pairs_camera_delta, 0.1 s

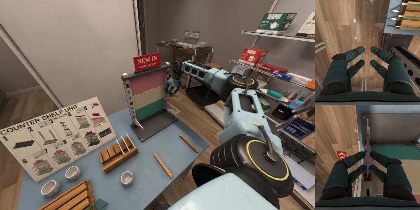R 94 -87 743, -15 63 76, -79 38 -47, 8, tips 19 -12 131, 19 13 131, -19 12 131, -19 -12 131. L -481 493 37, 0 77 64, 76 -42 49, 12, tips 19 15 131, 19 -14 131, -19 -14 131, -19 14 131. Base. Head -40 40. Camera 1386, 0 -77 -64

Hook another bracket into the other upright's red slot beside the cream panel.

R: position x=+0 y=-1 z=-1 grip=+2 thumb thumb_x=+0 thumb_y=-2 thumb_z=+0 index index_x=+0 index_y=+1 index_z=+0 middle middle_x=+0 middle_y=+1 middle_z=+0 ring ring_x=+0 ring_y=-3 ring_z=+0 | L: rotation rx=+0.1 ry=+0.0 rz=+0.0 grip=+1 thumb thumb_x=+0 thumb_y=+0 thumb_z=+0 index index_x=+0 index_y=+0 index_z=+0 middle middle_x=+0 middle_y=+0 middle_z=+0 ring ring_x=+0 ring_y=+0 ring_z=+0 | base forward=+0 left=+0 turn_left=+0.0
